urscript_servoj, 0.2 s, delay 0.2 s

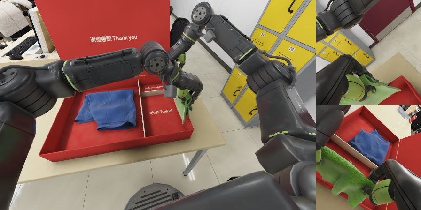R joints 85 42 -62 74 103 -95 -50, 530 -232 199, -1 -14 -99, 10 99 -14, 4, tips 16 41 123, 16 61 126, 4 59 125, -13 52 122, -27 54 109. L joints 95 0 -85 89 98 -51 -9, 365 -219 184, 5 -12 -99, 11 99 -12, 5, tips 14 -32 125, 22 -51 126, 5 -53 126, -12 -48 121, -27 -52 108. Torso joints 333. Base. Head -16 49. Camera 98 -24 519, 63 -18 -75, -28 -96 0
servoj([1.4850, 0.7364, -1.0778, 1.2878, 1.7896, -1.6572, -0.8748]) # right
rq_move(245) # right
set_thumb([0.016, 0.041, 0.123]) # right
set_index([0.016, 0.061, 0.126]) # right
set_middle([0.004, 0.059, 0.125]) # right
set_ring([-0.013, 0.052, 0.122]) # right
set_little([-0.027, 0.054, 0.109]) # right
servoj([1.6630, 0.0037, -1.4903, 1.5565, 1.7037, -0.8872, -0.1513]) # left
rq_move(242) # left
set_thumb([0.014, -0.032, 0.125]) # left
set_index([0.022, -0.051, 0.126]) # left
set_middle([0.005, -0.053, 0.126]) # left
set_ring([-0.012, -0.048, 0.121]) # left
set_little([-0.027, -0.052, 0.108]) # left
set_torso([0.333])
set_base([0.000, 0.000, 0.0000])
set_head([-0.2786, 0.8488])

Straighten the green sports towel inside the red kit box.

servoj([1.5020, 0.7463, -1.1081, 1.2849, 1.8133, -1.6434, -0.8818]) # right
rq_move(255) # right
set_thumb([0.020, 0.072, 0.106]) # right
set_index([0.020, 0.037, 0.116]) # right
set_middle([0.005, 0.047, 0.120]) # right
set_ring([-0.013, 0.053, 0.122]) # right
set_little([-0.027, 0.053, 0.109]) # right
servoj([1.6645, -0.0018, -1.4905, 1.5528, 1.7010, -0.8865, -0.1467]) # left
rq_move(255) # left
set_thumb([0.020, -0.074, 0.104]) # left
set_index([0.018, -0.029, 0.115]) # left
set_middle([0.005, -0.040, 0.120]) # left
set_ring([-0.011, -0.043, 0.119]) # left
set_torso([0.334])
set_base([0.000, 0.000, 0.0002])
